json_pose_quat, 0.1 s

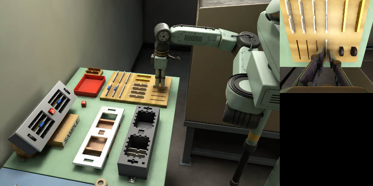R 542 -295 44, 0 0 -100, 0 -100 0, 14. Base. Camera 428 666 706, 18 -78 -61, -98 -21 -2
{"arm": {"position": [0.542, -0.295, 0.044], "rotation": [0.002, -1.000, 0.001, -0.001], "gripper": 0.014}, "base": [0.000, 0.000, 0.000]}

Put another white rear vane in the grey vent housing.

{"arm": {"position": [0.542, -0.295, 0.037]}}
